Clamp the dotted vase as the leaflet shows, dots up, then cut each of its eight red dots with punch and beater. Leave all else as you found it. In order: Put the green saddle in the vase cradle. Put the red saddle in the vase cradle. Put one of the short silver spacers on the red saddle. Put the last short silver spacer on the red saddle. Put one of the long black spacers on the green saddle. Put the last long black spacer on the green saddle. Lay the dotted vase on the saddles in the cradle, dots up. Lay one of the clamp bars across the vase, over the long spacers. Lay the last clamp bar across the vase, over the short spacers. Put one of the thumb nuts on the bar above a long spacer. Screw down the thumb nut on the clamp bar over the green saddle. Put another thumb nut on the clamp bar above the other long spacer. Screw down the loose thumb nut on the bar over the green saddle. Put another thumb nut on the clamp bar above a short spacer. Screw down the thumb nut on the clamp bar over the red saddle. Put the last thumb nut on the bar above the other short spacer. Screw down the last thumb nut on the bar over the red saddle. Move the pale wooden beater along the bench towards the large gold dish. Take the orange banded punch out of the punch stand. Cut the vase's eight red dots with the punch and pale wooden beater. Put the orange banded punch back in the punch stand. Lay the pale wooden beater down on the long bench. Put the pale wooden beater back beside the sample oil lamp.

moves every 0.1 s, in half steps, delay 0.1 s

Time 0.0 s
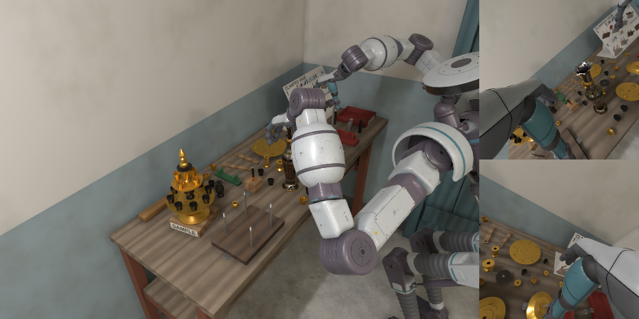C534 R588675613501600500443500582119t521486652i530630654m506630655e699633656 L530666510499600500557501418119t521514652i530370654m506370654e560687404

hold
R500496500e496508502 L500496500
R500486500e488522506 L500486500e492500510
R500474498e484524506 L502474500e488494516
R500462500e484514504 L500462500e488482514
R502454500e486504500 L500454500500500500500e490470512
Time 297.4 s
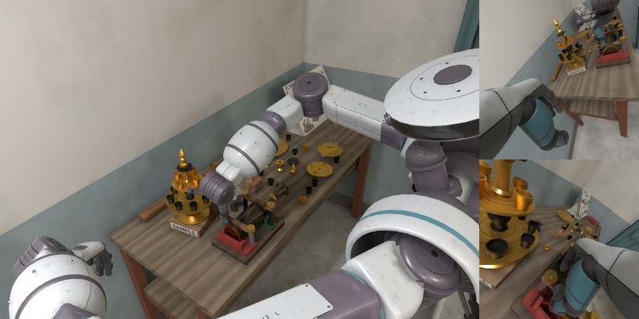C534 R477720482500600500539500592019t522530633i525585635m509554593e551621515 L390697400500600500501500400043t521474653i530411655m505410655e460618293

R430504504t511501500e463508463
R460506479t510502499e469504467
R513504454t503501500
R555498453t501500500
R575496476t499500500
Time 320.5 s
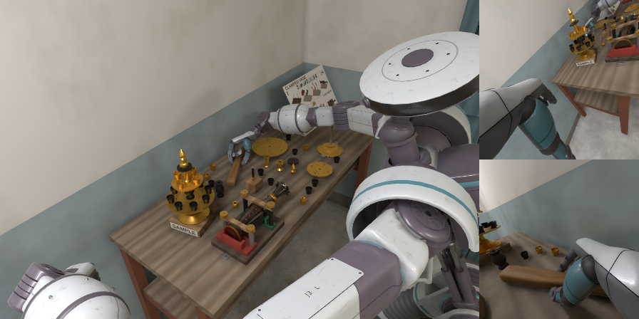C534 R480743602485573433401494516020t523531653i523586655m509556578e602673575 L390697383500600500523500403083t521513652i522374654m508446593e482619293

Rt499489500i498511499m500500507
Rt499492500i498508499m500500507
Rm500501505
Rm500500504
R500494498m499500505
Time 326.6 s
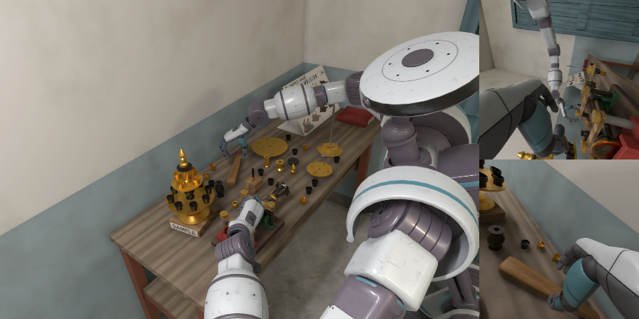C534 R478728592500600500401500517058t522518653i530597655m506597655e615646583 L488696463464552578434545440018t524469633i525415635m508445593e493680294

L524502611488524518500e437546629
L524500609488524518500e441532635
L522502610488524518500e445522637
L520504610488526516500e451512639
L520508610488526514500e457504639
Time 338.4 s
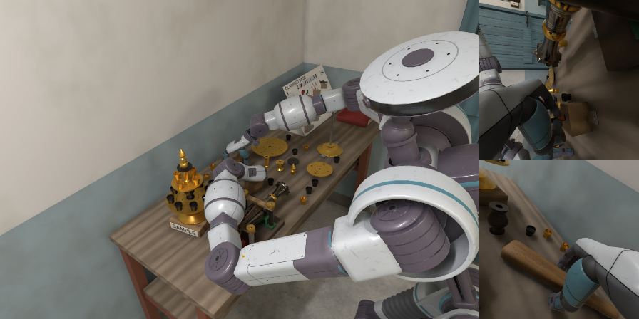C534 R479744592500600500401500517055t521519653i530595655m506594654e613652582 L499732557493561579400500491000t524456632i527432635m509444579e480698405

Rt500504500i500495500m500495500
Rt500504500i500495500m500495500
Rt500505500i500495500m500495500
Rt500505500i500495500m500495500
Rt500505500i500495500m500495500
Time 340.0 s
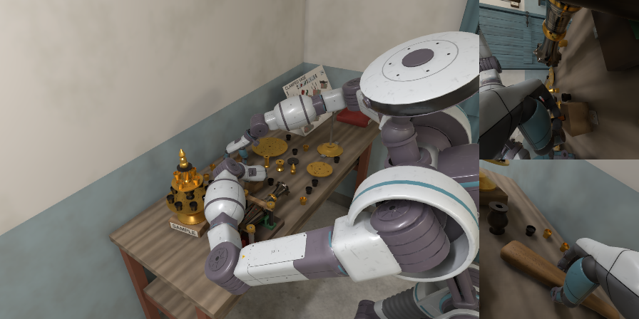C534 R479744592500600500401500517032t521532653i530584654m506584654e613652582 L499732557493561579400500491000t524456632i528432635m509444579e480698405

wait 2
R500482500 L500476504
R500460498 L500454504
R504444490496504496500 L500436502t504487495
R509444476490506490500 L502438494t503489496i503513492e480468498
R515442454484510484500 L501440476500500498500t502491497i502511493e476474481
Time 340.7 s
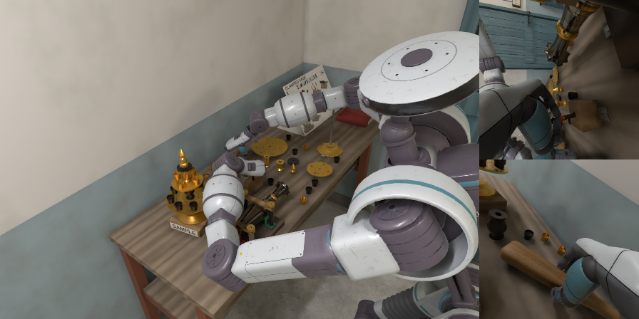C534 R480738592501600499402502518032t521532653i530584655m506584654e615650582 L498724558493561579400500491000t524456632i528433635m509444579e478695405

R519436436480514478500 L497448452500500494500t503490496i503512492e477484458
R522436423477514474500 L496454428500500490500t502488495i503514491e477496434
R522432421475514475500 L496450414502500490500t503487494i503514490e478498420
R524438421475516473500 L496452406502502488500t502485493i499516489e482502414
R522436421475516473500 L496448408504502488500i502515490e488502412
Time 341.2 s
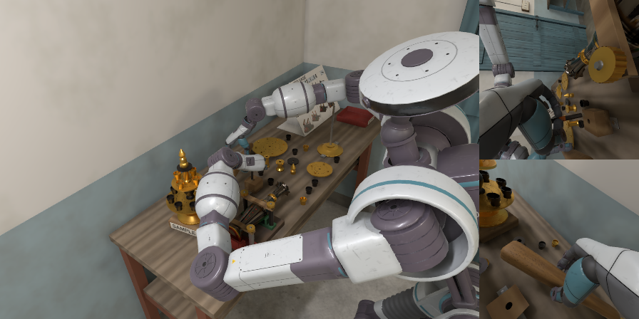C534 R486722575518596480407523527032t521532653i530584655m506584654e614644583 L498710544496562579401505491000t525456633i529433635m509444579e472691392

R520438422473516473500 L494450408506504486500t502486494e494506412
R520438422473516473500 L492452408508504486500e498510412
R520440424475516473500 L488454406510506486500e504514410
R520440424475516473500 L484460404514508488500e512520410
R520438424473516473500 L476472403518510490500e522528407
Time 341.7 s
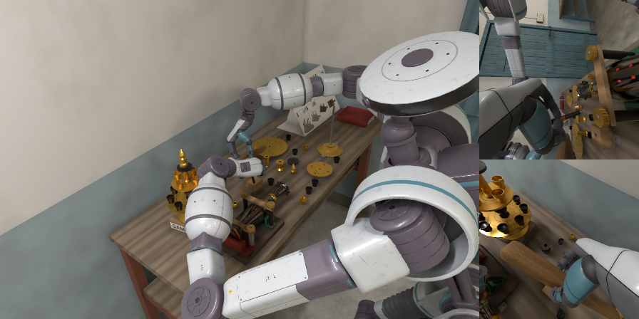C534 R493706553535583457420551532032t521532653i530584655m505584654e610639583 L497697520504557582402516494000t525456633i528433635m509444579e470692369

R518442426473516473500 L470492403520510490500e532536409
R516442428475516473500 L468514413520512492500e538540423
R516444428475516473500 L472532429520512494500e539540441
R518446430475516473500 L485540458514508496500
R519446434473516473500e486488498 L498536484
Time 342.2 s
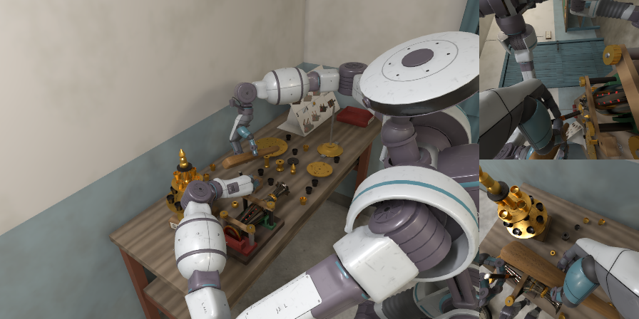C534 R498690533544562435440574529032t521532653i530584655m505584654e605635582 L490696496516542589403524506000t525456633i528433635m509444579e478701347

R517446436473516475500 L502520500
R515448438475518475500
R515450440475518473500
R515452444475518473500
R515456448475518475500
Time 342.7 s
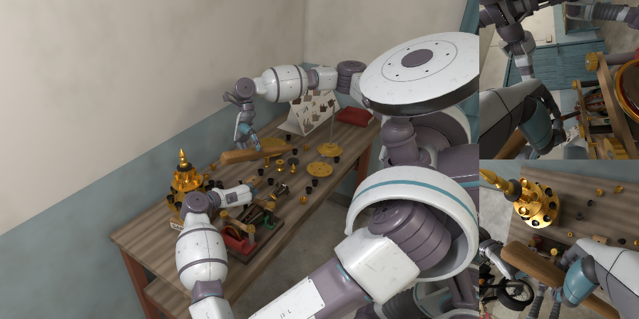C534 R503675515544535417463591519032t521532653i530585655m505584654e603633582 L490700495518540590403524508000t525456633i528433635m509444579e480704345

R515460452475518475500
R515464458475518475500e504500500 L502500500
R513470462475518475500e512502502
R511478470475516477500e514508502
R510490478480514478500
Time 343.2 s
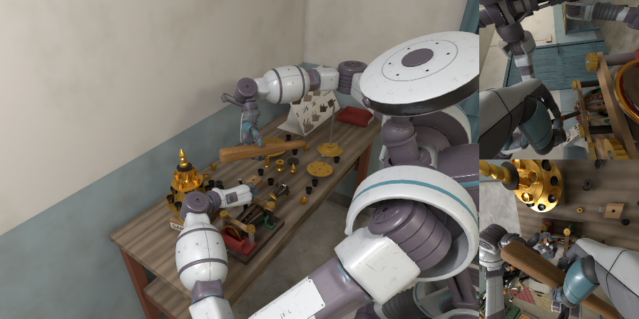C534 R506664502534507406487599503032t521532653i530585655m505584654e604634582 L490700495518540590403524508000t525456633i528433635m509444579e480704345

R506496488484512482500
R504502494488508488500
R502502498494504494500
hold
hold
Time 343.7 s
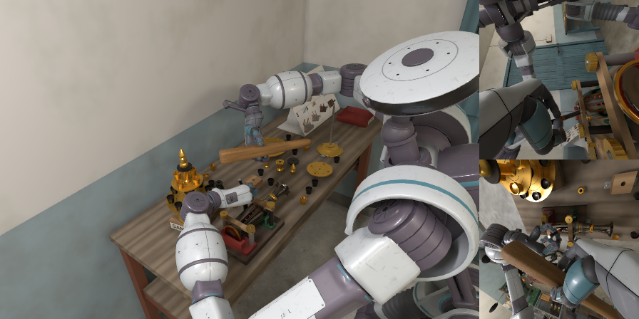C534 R508662499525491404501600491032t521532653i530585655m505584654e607637582 L490701495518540590403524508000t525456633i528433635m509444579e481704345

Rt502524493i499483495m501491497
hold
L502500498
L506498496
L506500496
L504504498
L502508500
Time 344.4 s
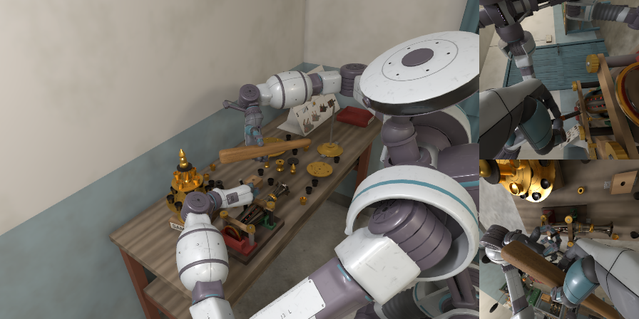C534 R508662499525491404501600491032t521532653i530585655m506584654e607637582 L491700494518540590403524508000t525456633i528433635m509444579e481704345

L502508500
L502506500
L502506500
L502506500
L502506500t501487494i504516489
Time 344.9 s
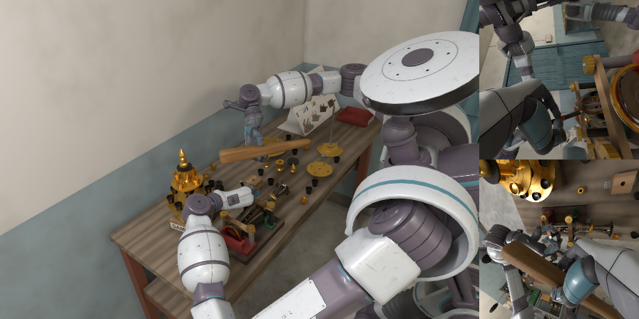C534 R508662499525491404501600491032t521532653i530585655m506584654e607637582 L492702494518540590403524508000t525456633i528433635m509444579e482705345

L502506500
L502506500
L502506498
L502506498
L502506500
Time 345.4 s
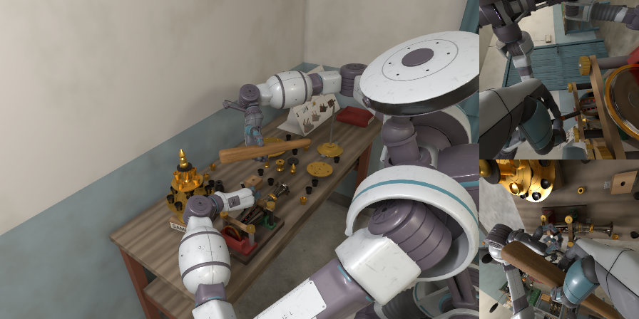C534 R508662499525491404501600491032t521532653i530585655m506584654e607637582 L492704494518540590403524508000t525456633i528433635m509444579e482705344

L502506500
L502506500
L500500500
hold
hold
hold
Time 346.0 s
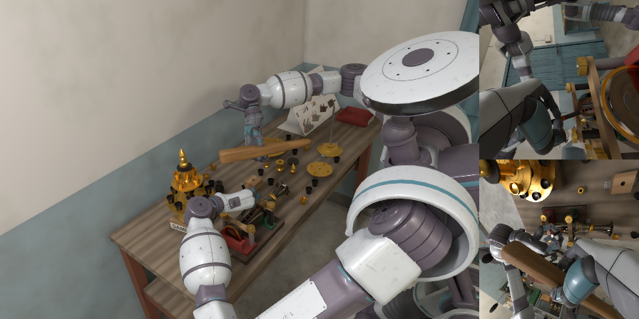C534 R508662499525491404501600491032t521532653i530585655m506584654e607637582 L492705494518540590403524508000t525456633i528433635m509444579e483706344

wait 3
R502496502 L498498500
R502494502 L498494500
R504494502 L500494498
R504494502 L502498496
R502496502
L500504498
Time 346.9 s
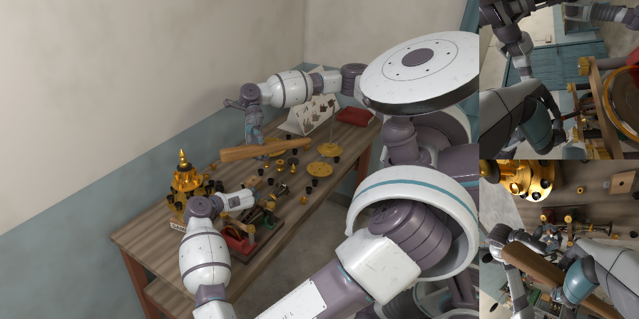C534 R508661499525491404501600491032t521532653i530585655m506584654e608636582 L492704494518540590403524508000t525456633i528433635m509444579e483706344

L500506500
L502506500
Rt501523494
hold
hold
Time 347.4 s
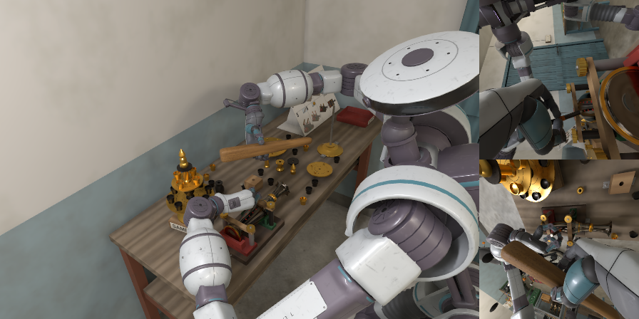C534 R508661500525491404501600491032t521532653i530585655m506584654e608636582 L492705493518540590403524508000t525456633i528433635m509444579e483706344

R554634499509496454500e496530498
R592724496516492422500e486554494
R528568499504498478500e496518498
R434338503489504556500t506525494i500486496e508458504
R428316496493506560500t507525493 L500496498
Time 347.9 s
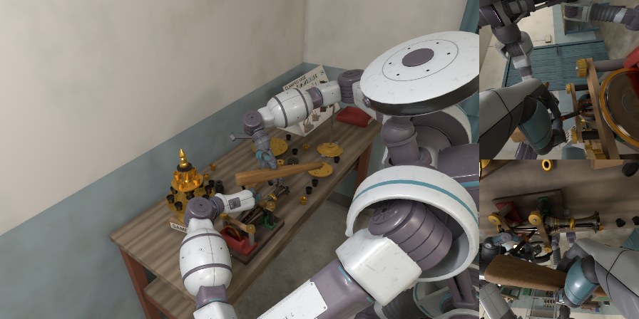C534 R517684499524488404527596495032t516532653i530582654m507587655e607642582 L492705494518540590403524508000t524456633i528433635m509444579e483706344

R472424483499502526500t502526492m500491497 L500490494
R492490484 L492490492502500500500
R492502490t500525492 L486496488502502500500
R492502490500500498500 L488504484502502500500
R496500484 L492506482t501487495
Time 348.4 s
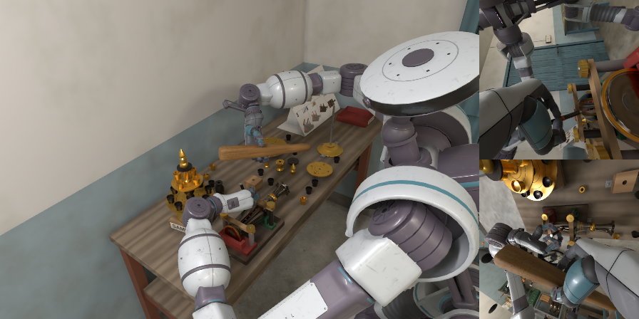C534 R507661497525492404501600492032t520532653i530584654m506586655e606637582 L491704492518539590403524509000t524456633i528433635m509444579e483706343

Rt500524493 L496504486502500500500
hold
hold
hold
Rt500524493
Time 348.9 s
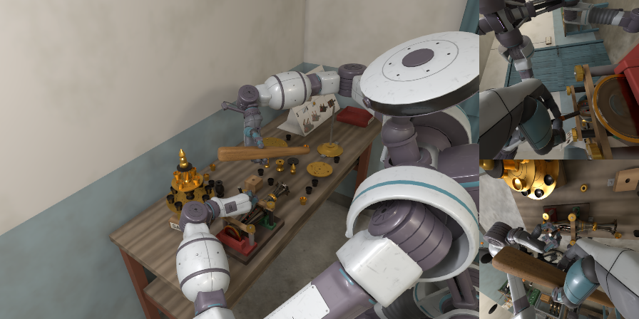C534 R507662495525492404501600492032t518533653i530584654m506587655e605637582 L490705489518538591403524509000t524456633i528433635m509444579e484706341

R498498498500500498500
R496498498502500492500
R494500502504500484500 L498500500
R494502504504498480500t500523493 L498504502
R494502502504498480500 L500506502
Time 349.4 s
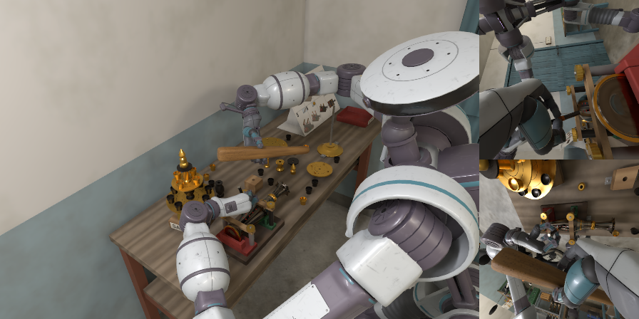C534 R506662495525492403507599493032t517533652i530583654m506587655e603636582 L490705489518538590403524509000t524456633i528433635m509444579e484706341

R496500500504498488500 L504508500
L504506498
R502498498500500500500
L502504500e498496498
hold
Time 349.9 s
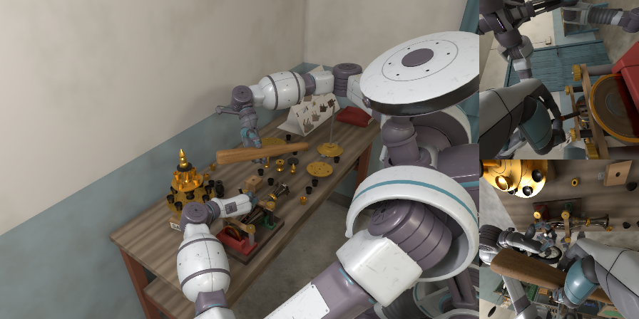C534 R505662495525491404517598495032t516533652i530583654m506588655e599636581 L490706490518538591403524509000t524456633i528433635m509444579e484707341

hold
R548638499511496454500e490532496
R582728496518494424500t500523493i500484495m501488496e478558492
R524568499504498478500e494520498
R438336505487504554500t505524494i499488496e514452506
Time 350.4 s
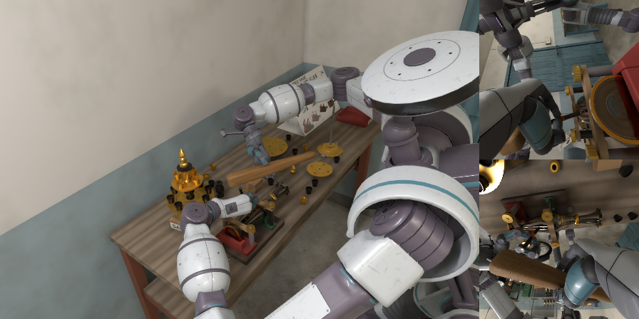C534 R514686495524490403543590502032t511532652i530581654m507588655e597642580 L490706489518538590403524509000t523456633i527433635m509444579e484706341

R434312497491504558500t514524495m499487497 L500494498
R474422483498500522500 L500490494
R488490484500500500500t509524494i499487496 L492490490
R486502490498500494500t503524493i500484496m500490497 L484494488500500498500
R488504490500500494500 L484504484498498496500
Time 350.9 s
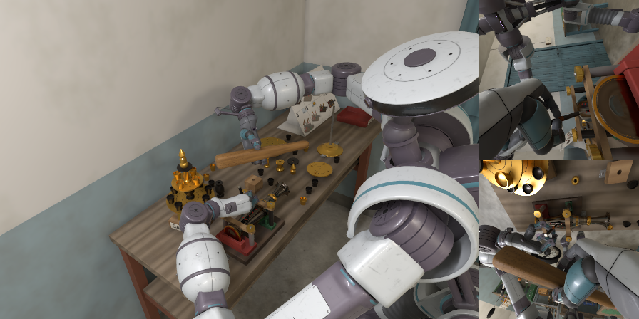C534 R504662493525492404519598497032t518533653i530584654m506587655e597635581 L489705489518538591403524509000t523456633i527433636m509444579e484706341

R492502488500500496500t500524493 L490508482498498496500
R496498490500500498500 L496504486
Rt499523493
hold
hold
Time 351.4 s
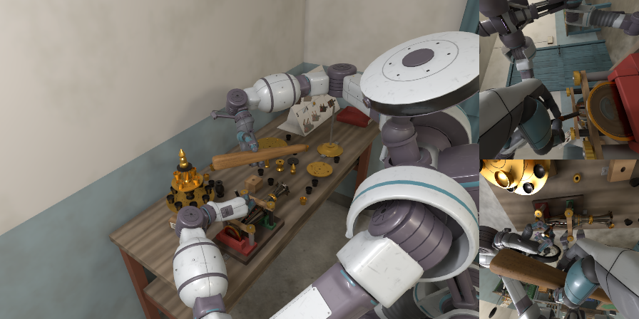C534 R502663491525491404522597496032t514533652i531583654m506588655e593635580 L487706485519539590404526508000t523456633i527433636m509444579e485706338

hold
R502498498502500496500t501522494i499485496m500488496 L500500502
R502498498502500494500
R500500500502500492500 L502504502
R500502502502500492500 L502506500
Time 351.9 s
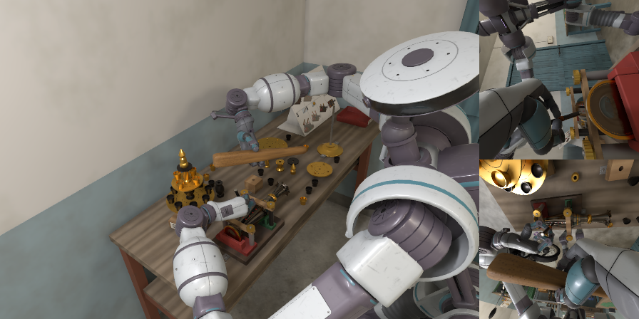C534 R502663491525491404524597497031t511534652i530582654m506589656e593635580 L487706486519539590404526508000t523456633i527433636m509444579e485706338

R500500500 L502508500
Rt502522494 L502508500e500496498
hold
hold
Rt501521494m501487496
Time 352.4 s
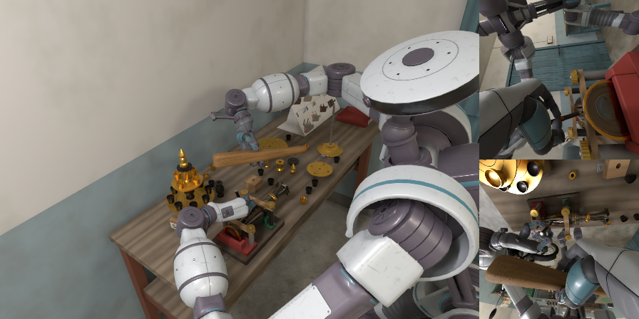C534 R502663491524491403528596498031t510534651i530582654m506589656e592634579 L487707486518539590404526508000t523456633i527433636m509444579e485706338

hold
R500500500500498498500 Lt504488495i504517488
R498500502500498492500
R504522502504498478500
R542636501513496442500e472538491
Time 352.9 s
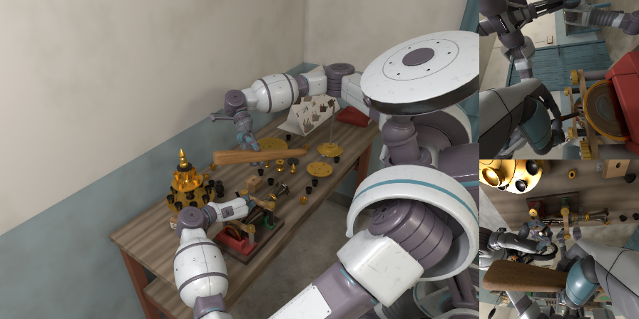C534 R502663492525491404529596498031t507534651i530580654m508589656e591635579 L487707486518539590404526508000t523456633i528433636m509444579e485706338

R576714498516492420500e468566487
R520556502502498480500e494518498
R440334505487504558500t509522495i500492497e516446508
R442308503491504564500t521523497i499491497m498486496e522434510 L504496498
R486416502499502528500e516472506 L504492496
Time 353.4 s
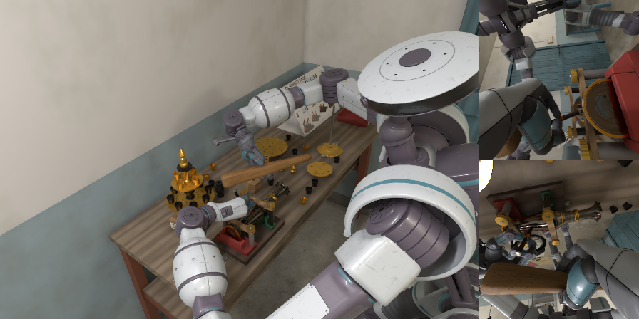C534 R507680493524487404553585502029t503534650i530579654m508588656e588637579 L486707487519539590404527508000t523456633i528433636m509444579e484706338

R504488510t514523495m499489496e512496504 L502490506
R504494518t506524494i499485495m499491497 L502488518
R506496516t500523493i499482495 L510496522
R510496510t499523493m500492498 L514500516502500498500
Rt499523493i500483495 L510500508
